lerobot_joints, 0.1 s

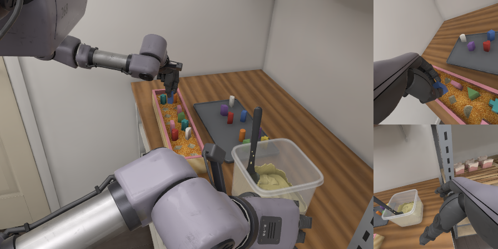R joints -22 40 135 50 -50 50, 393 -232 297, 4 73 -68, 99 -12 -7, 96, tips 15 -12 123, 26 105 124, 5 106 125, -16 106 122, -40 102 103. L joints -35 19 120 -21 -78 85, 243 436 144, 0 0 -100, -36 -93 0, 13, tips 15 -31 124, 22 -60 125, 5 -59 126, -12 -42 57, -28 -40 51. Torso joints 754. Base. Camera 255 -588 698, 4 83 -56, 100 -3 3
{"right_j1.pos": -22.2, "right_j2.pos": 40.3, "right_j3.pos": 134.6, "right_j4.pos": 49.9, "right_j5.pos": -50.2, "right_j6.pos": 49.8, "right_grip.pos": 100, "right_thumb_x.pos": 15.1, "right_thumb_y.pos": -12.1, "right_thumb_z.pos": 123.1, "right_index_x.pos": 25.9, "right_index_y.pos": 105.4, "right_index_z.pos": 124.4, "right_middle_x.pos": 5.0, "right_middle_y.pos": 106.3, "right_middle_z.pos": 125.3, "right_ring_x.pos": -16.1, "right_ring_y.pos": 106.2, "right_ring_z.pos": 121.7, "right_little_x.pos": -39.7, "right_little_y.pos": 102.0, "right_little_z.pos": 103.2, "left_j1.pos": -35.0, "left_j2.pos": 19.5, "left_j3.pos": 120.2, "left_j4.pos": -21.2, "left_j5.pos": -78.4, "left_j6.pos": 84.7, "left_grip.pos": 14, "left_thumb_x.pos": 14.9, "left_thumb_y.pos": -31.5, "left_thumb_z.pos": 124.2, "left_index_x.pos": 21.6, "left_index_y.pos": -60.0, "left_index_z.pos": 125.2, "left_middle_x.pos": 5.0, "left_middle_y.pos": -59.2, "left_middle_z.pos": 125.5, "left_ring_x.pos": -11.7, "left_ring_y.pos": -41.8, "left_ring_z.pos": 56.7, "left_little_x.pos": -27.6, "left_little_y.pos": -39.6, "left_little_z.pos": 51.2, "t1.pos": 754.4, "forward.pos": 0.0, "left.pos": 0.0, "turn_left.pos": 0.0}

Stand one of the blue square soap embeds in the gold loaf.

{"right_j1.pos": -22.2, "right_j2.pos": 40.2, "right_j3.pos": 134.6, "right_j4.pos": 49.8, "right_j5.pos": -50.2, "right_j6.pos": 49.8, "right_grip.pos": 100, "right_thumb_x.pos": 15.0, "right_thumb_y.pos": -12.0, "right_thumb_z.pos": 123.1, "right_index_x.pos": 25.9, "right_index_y.pos": 105.4, "right_index_z.pos": 124.4, "right_middle_x.pos": 5.0, "right_middle_y.pos": 106.3, "right_middle_z.pos": 125.3, "right_ring_x.pos": -16.1, "right_ring_y.pos": 106.2, "right_ring_z.pos": 121.8, "right_little_x.pos": -39.7, "right_little_y.pos": 102.0, "right_little_z.pos": 103.2, "left_j1.pos": -37.1, "left_j2.pos": 15.9, "left_j3.pos": 120.3, "left_j4.pos": -24.4, "left_j5.pos": -74.6, "left_j6.pos": 82.1, "left_grip.pos": 0, "left_thumb_x.pos": 16.7, "left_thumb_y.pos": -43.3, "left_thumb_z.pos": 120.4, "left_index_x.pos": 20.6, "left_index_y.pos": -53.4, "left_index_z.pos": 123.2, "left_middle_x.pos": 5.0, "left_middle_y.pos": -53.8, "left_middle_z.pos": 123.1, "left_ring_x.pos": -11.6, "left_ring_y.pos": -42.4, "left_ring_z.pos": 56.2, "left_little_x.pos": -27.5, "left_little_y.pos": -40.1, "left_little_z.pos": 50.7, "t1.pos": 754.4, "forward.pos": 0.1, "left.pos": 0.0, "turn_left.pos": 0.0}
